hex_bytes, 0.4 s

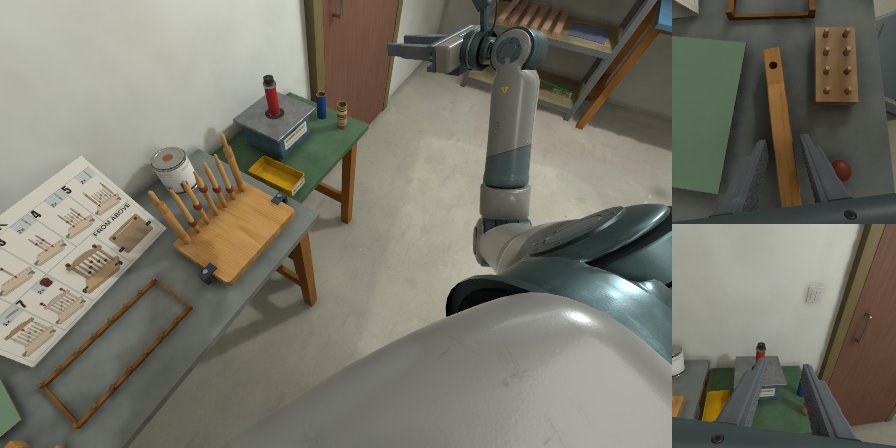R 147 350 725, -64 30 71, 75 0 67, 44. L -714 757 -143, 15 94 31, 91 0 -42, 42. Base. Camera 807, 0 83 56, 100 0 0

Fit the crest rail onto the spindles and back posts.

800800800800800800A70807800804800800800FFC800800800
